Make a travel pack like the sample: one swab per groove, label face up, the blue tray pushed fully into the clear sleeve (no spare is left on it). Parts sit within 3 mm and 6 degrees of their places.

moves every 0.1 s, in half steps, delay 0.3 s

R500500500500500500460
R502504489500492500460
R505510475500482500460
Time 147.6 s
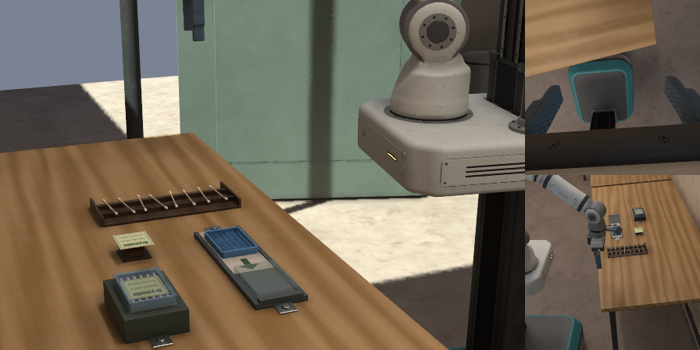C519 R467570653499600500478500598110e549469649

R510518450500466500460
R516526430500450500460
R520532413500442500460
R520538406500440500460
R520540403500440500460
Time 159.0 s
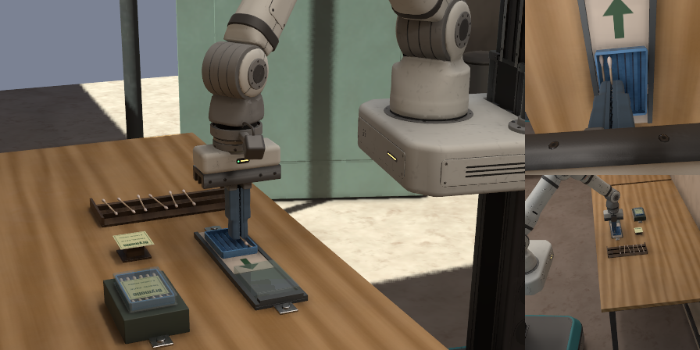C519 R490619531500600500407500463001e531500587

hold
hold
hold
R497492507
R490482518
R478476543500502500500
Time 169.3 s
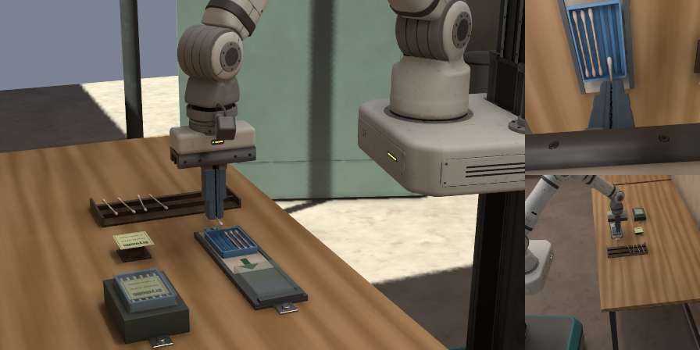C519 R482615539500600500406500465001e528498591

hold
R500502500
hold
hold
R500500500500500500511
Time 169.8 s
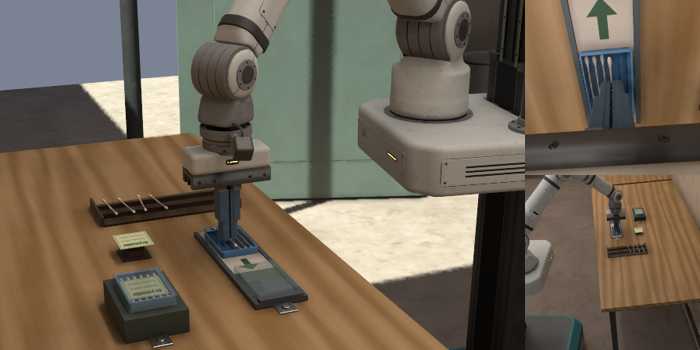C519 R487619529500600500407500463001e529502586

hold
hold
R500498500
hold
hold
R499498503
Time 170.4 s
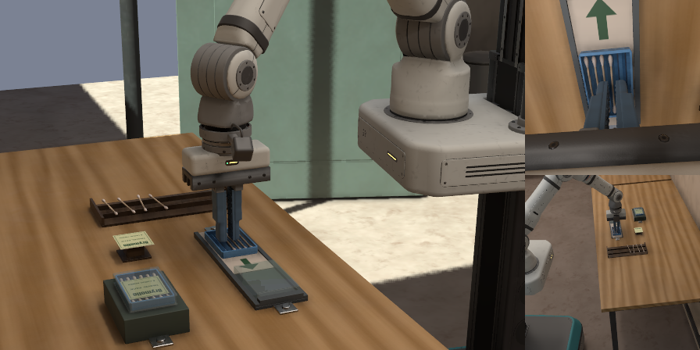C519 R487619529500600500407500463011e529502586

R494490509500498500500
R484482520500496500500
R470478541500496500500
R457482559500494500500
R449486572500492500500
R445490577500492500500
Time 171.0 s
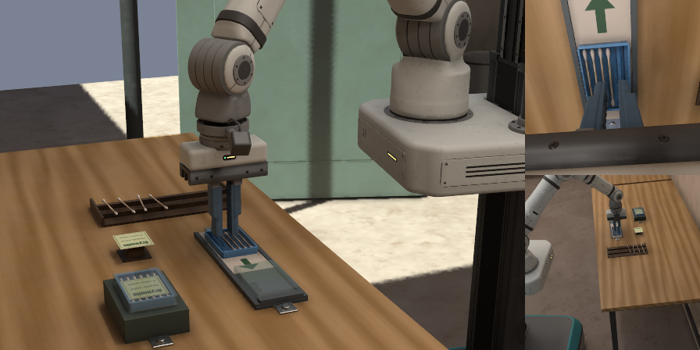C519 R485617531500600499408500461012e529500588

R443494578502492499500
R443498578500492500500
R443502578501492502500
R447506576501494502500
R455508563500494500500
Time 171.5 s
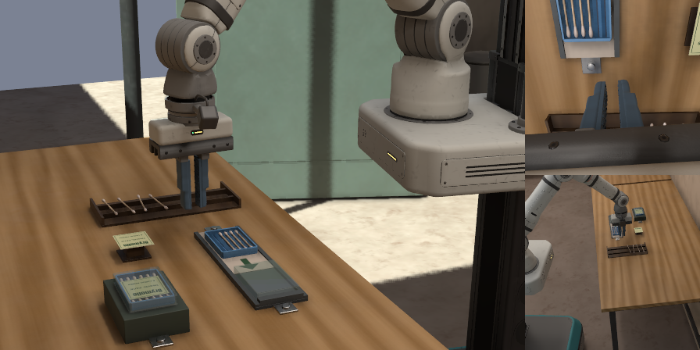C519 R472614549500600499410500456012e523496598

R464512547
R478512529
R490510514501498502500
hold
R501500502
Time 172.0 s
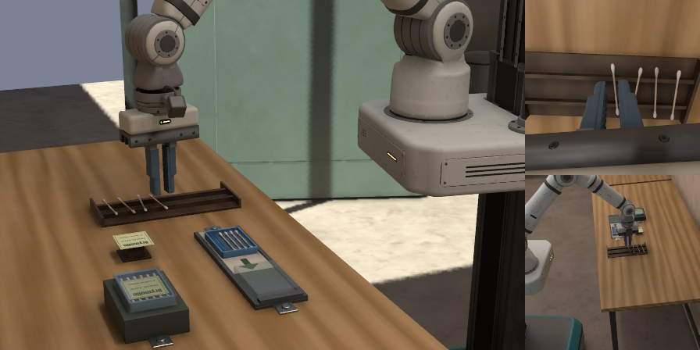C519 R459616566500600499413500451012e516497607

R500500500
hold
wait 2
R500510500
R500520500
R500520500
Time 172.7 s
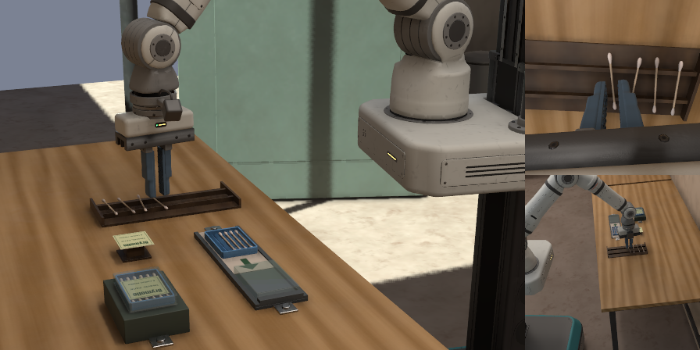C519 R458617568500600500413499450012e515497607

R500510500
hold
R500500500
R500500500500500500497
hold
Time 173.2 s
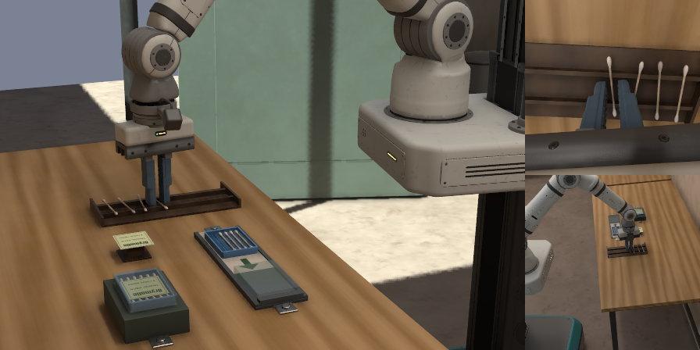C519 R458621568500600500413499450012e514499606

hold
R500500500500500500497
hold
hold
R504494495
R508482487500502500497
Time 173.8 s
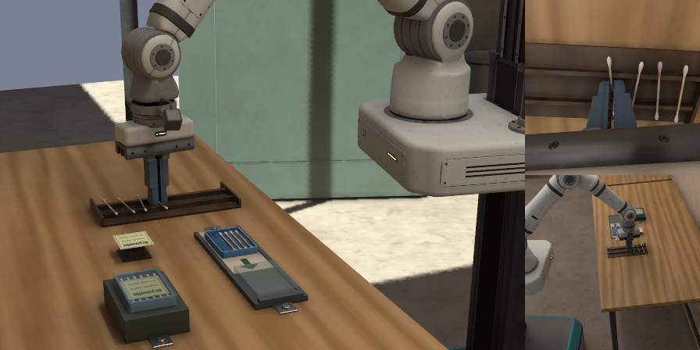C519 R458621568500600500413499450002e514499606

R521474470500504500500
R534474449500506500500
R546480432502506499500
R552484423502508499500
R555490419500508500500
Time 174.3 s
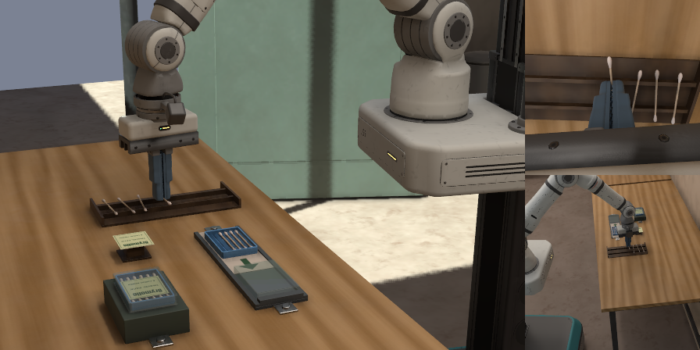C519 R461617564500600500413499451001e516498605

R555496419498508501500
R556502421499508498500
R554508422499508498500
R547514429500506500500
R539518443500506500500
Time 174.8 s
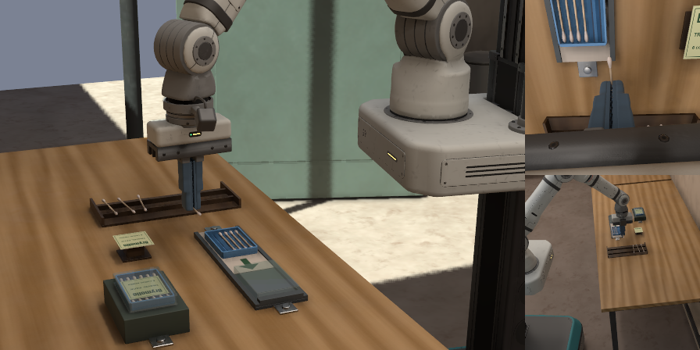C519 R473614545499600500410500457001e524497596

R526518464
R512518482
R505512492
hold
R500500500
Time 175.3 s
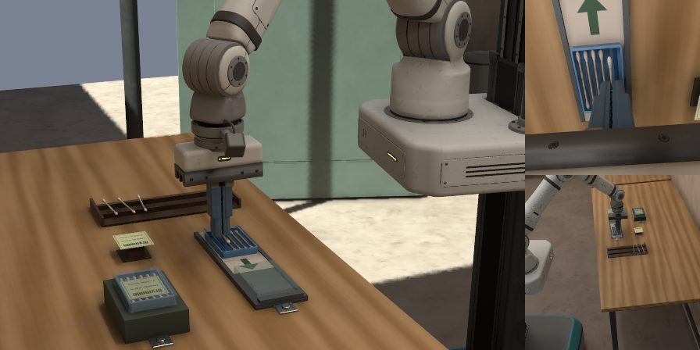C519 R484618529500600500407500462001e528502587

hold
hold
R500500500500500500511
hold
hold
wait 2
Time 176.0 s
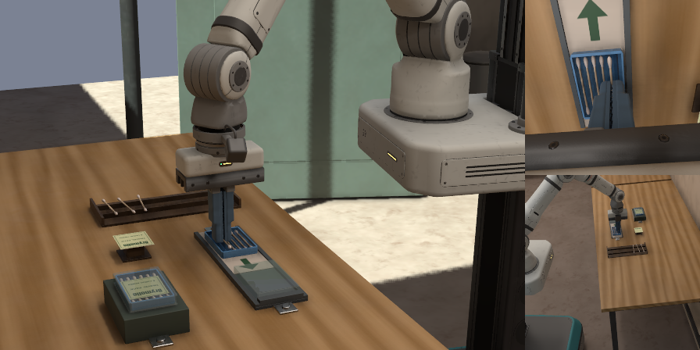C519 R485619528500600500407500462001e528503586

hold
R496494505
R488484515500502500500
R475478531
R458478549500504500500
R444482565500504500500
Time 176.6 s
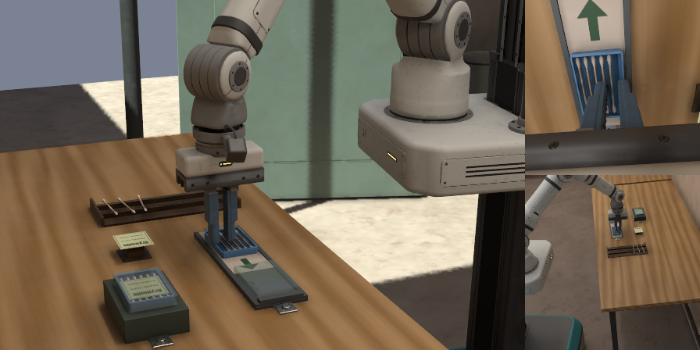C519 R485619529500600500407500462012e528503586

R438488574500504500500
R435494576500504500500
R435496576500504500500
R435500576500504500500
R437502575501504502500
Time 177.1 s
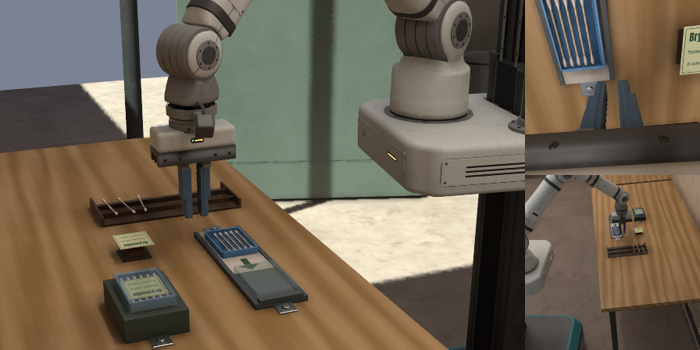C519 R475615540500600500406500465012e524499594

R444506568501504502500
R454510554
R467512538500502500500
R483512521
R494508509
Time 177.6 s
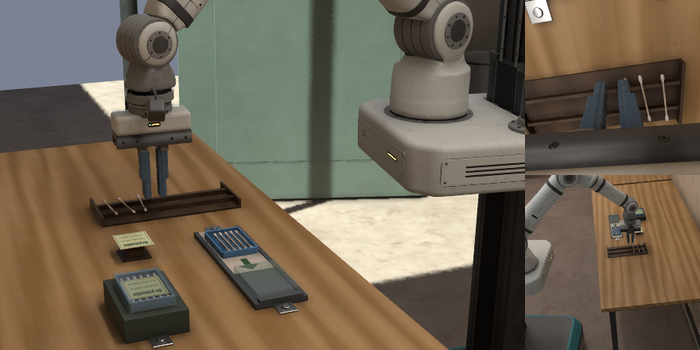C519 R457615561500600500405500468012e515499604

hold
hold
hold
R500510500
R498520501
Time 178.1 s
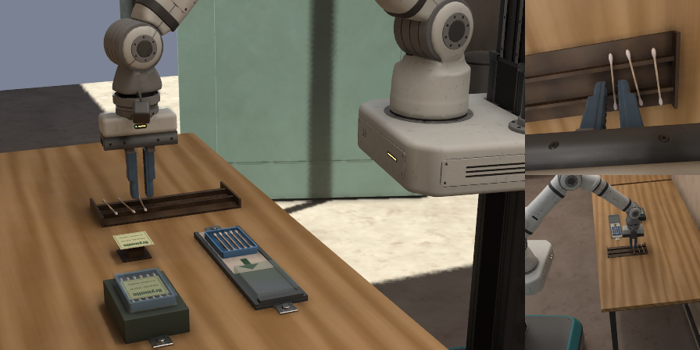C519 R452617566500600500405500469012e512501606

R498520501
R500510500
hold
hold
R500500500500500500497
hold
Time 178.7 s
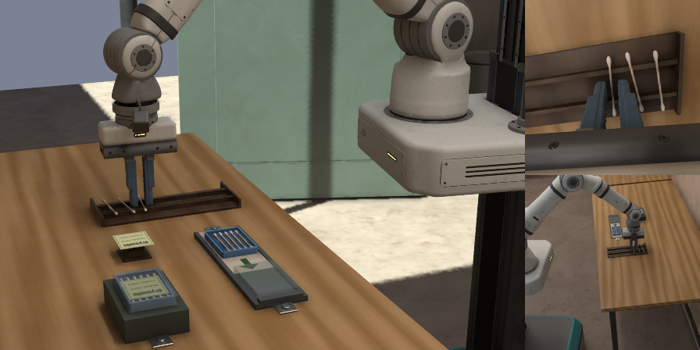C519 R452621566500600500405500469012e511503605

hold
R500500500500500500497
hold
hold
R502498499
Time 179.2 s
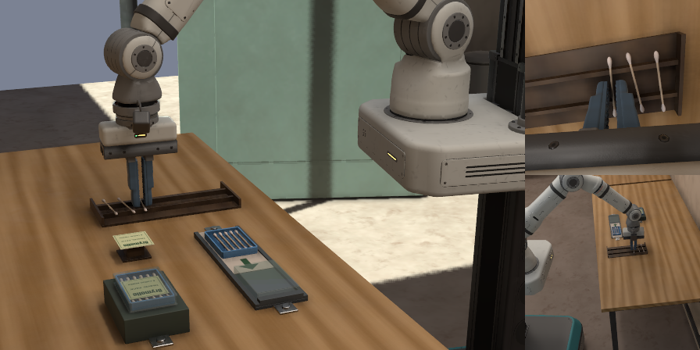C519 R452621566500600500405500469003e511503605

R507488493500500500497
R516476480500498500500
R531472460
R547476441500496500500
R557482427500496500500
R563488421500496500500
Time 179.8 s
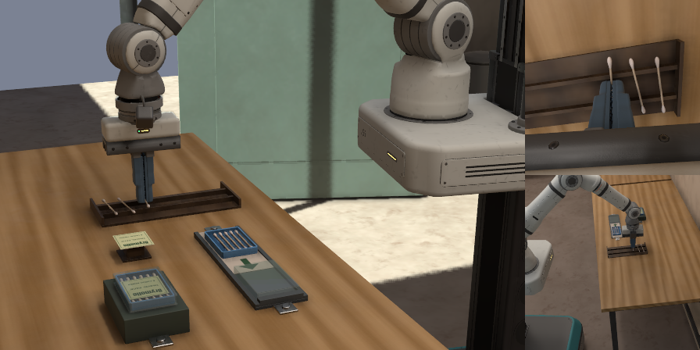C519 R454618564500600500405500469001e512501605

R565492420500496500500
R565498420500496500500
R564504422500496500500
R559512426500496500500
R549516437499496498500
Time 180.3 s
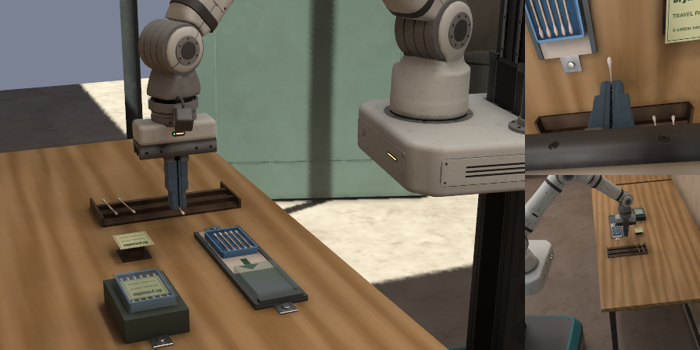C519 R469614544500600500406500465001e521499597

R539520453
R521518474
R510514489
R502508496500498500500
hold
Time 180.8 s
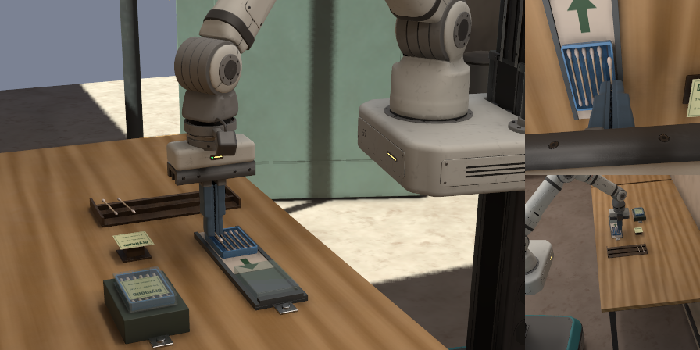C519 R483618528500600500407500463001e527503587

hold
hold
R500500500500500500511
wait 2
R501498502
R496492501500500500540
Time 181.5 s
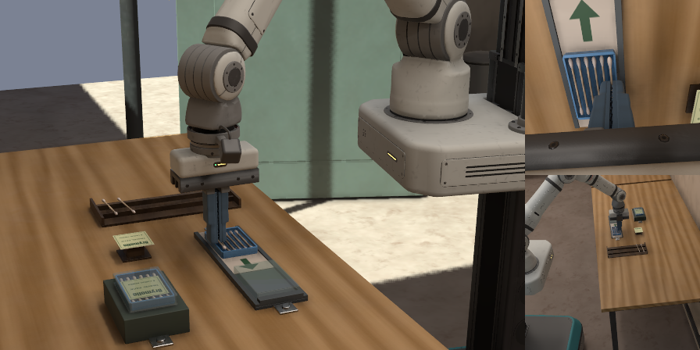C519 R483619528500600500408500462001e527504585

R484482498498500501540
R463474495498500501534
R439472494
R421478492
R410488490
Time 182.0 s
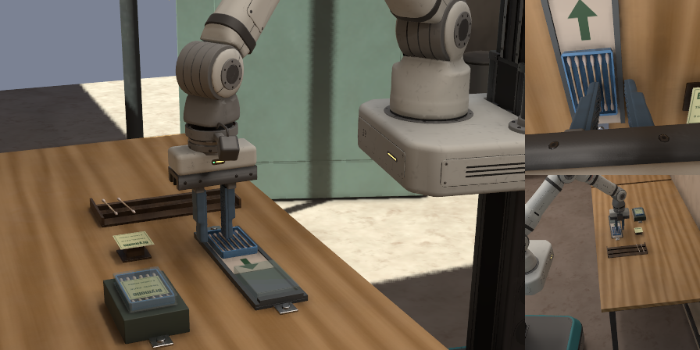C519 R482619527500600500408500462025e527504586

R415496491
R429502494500502500500
R452504496
R473508496
R489508498
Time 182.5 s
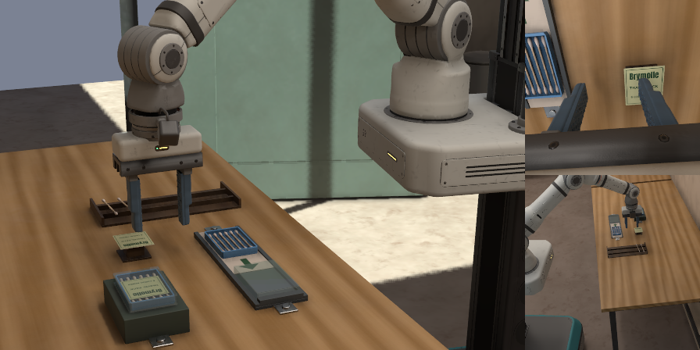C519 R462613525500600500408500462054e518512586

hold
hold
R500498500
hold
R498506501
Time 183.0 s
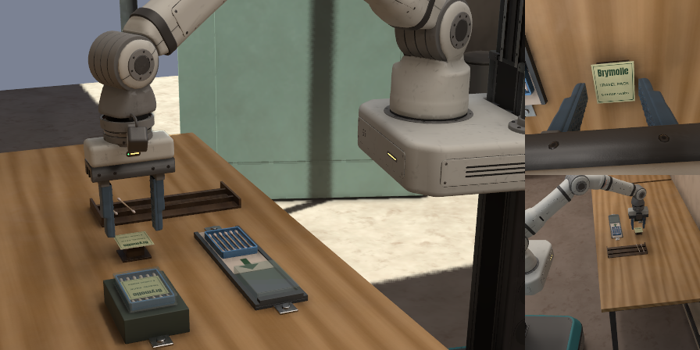C519 R455615524500600500407500463054e514518585

R498518501
R497522499
R499516498
R500506500
hold
hold
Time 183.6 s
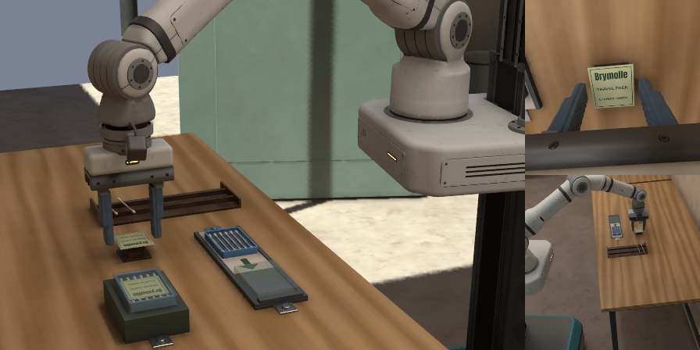C519 R455618524500600500407500463054e513520584

R500500500500500500497
R502500499500500500496
hold
hold
R500498500500500500497
hold
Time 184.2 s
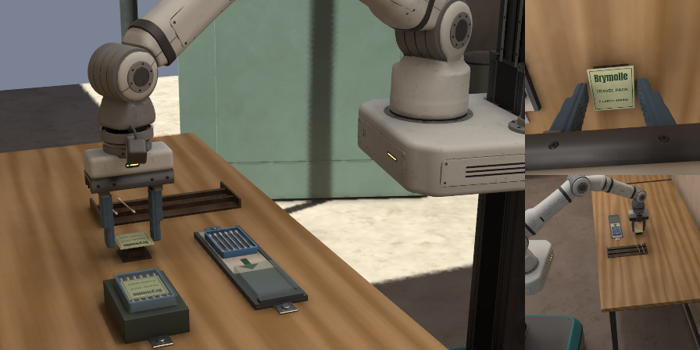C519 R455618524500600500407500463052e513520584

R501498502500500500497
R511492502
R525484505
R548480507
R569484510
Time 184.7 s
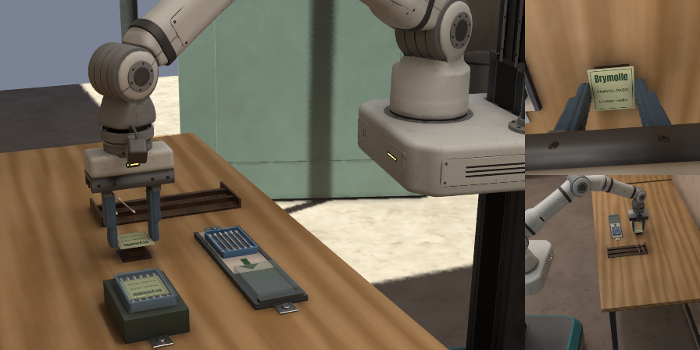C519 R455618524500600500407500463046e513520584

R583492510
R587498512
R585504514502498499500
R581510514
R566516509
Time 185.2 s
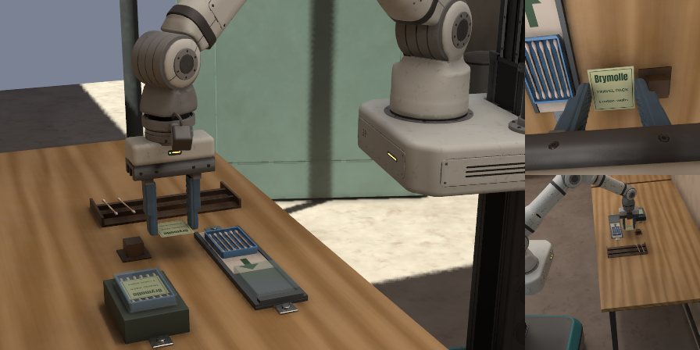C519 R471615527500600500407500463046e521509586

R545518507500500500500
R524516504
R509510503
R503504501
hold
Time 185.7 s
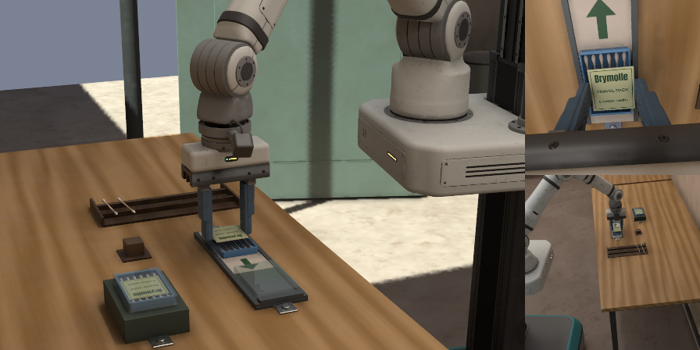C519 R487618529500600500408500462046e530501587

hold
R500500500
R500500500500500500511
hold
hold
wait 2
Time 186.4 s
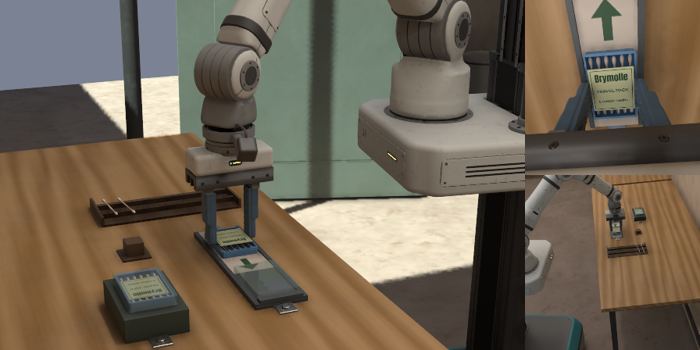C519 R488620529500600500408500462047e530501586

hold
R493502522
R485506539
R485506539
R493504522500502500500
hold
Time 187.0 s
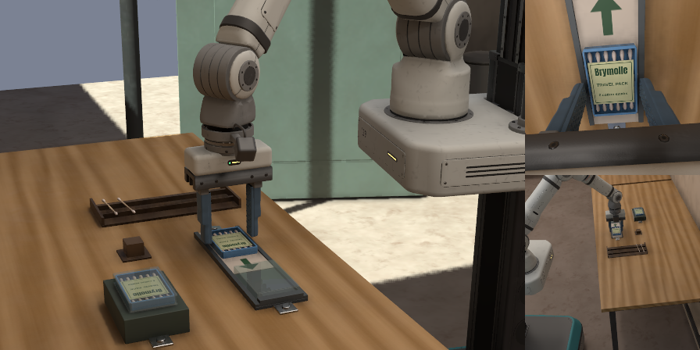C519 R487620532500600500408500462057e530501587

hold
hold
R500500500500500500497
R498500501500500500496
hold
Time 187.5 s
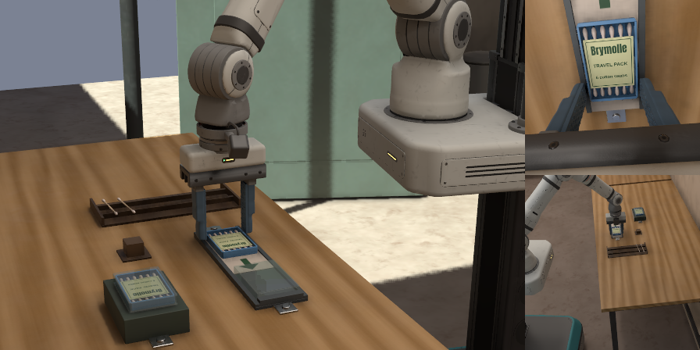C519 R485621536500600500407500463057e528500589

R500498500500500500497
hold
hold
R503500493
R507500478
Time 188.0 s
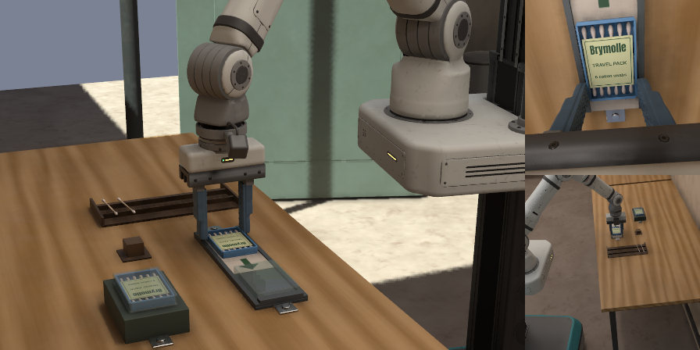C519 R485621536500600500407500463052e528500589

R515500461
R520502451
R522500450
R518500457
R515500461
